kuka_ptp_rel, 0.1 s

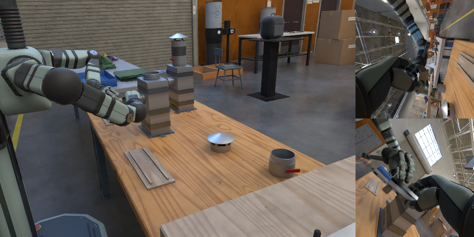R joints 110 73 35 113 -26 -43 -104, 417 -161 201, 17 76 -62, 11 61 78, 20, tips 12 21 104, 21 54 106, 6 55 105, -8 36 47. L joints 88 24 57 127 -34 27 -147, 374 -142 205, 57 -62 -54, 22 75 -62, 18, tips 12 -24 105, 20 -55 105, 5 -54 106, -8 -34 55. Torso joints 676. Base. Camera 167 -1201 521, 38 86 -34, 91 -42 -4

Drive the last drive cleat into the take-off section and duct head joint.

R: GRIP(5.8)
L: PTP_REL {A1 -0.06, A2 -0.36, A3 0.04, A4 -0.88, A5 0.13, A6 -0.38, A7 0.47}
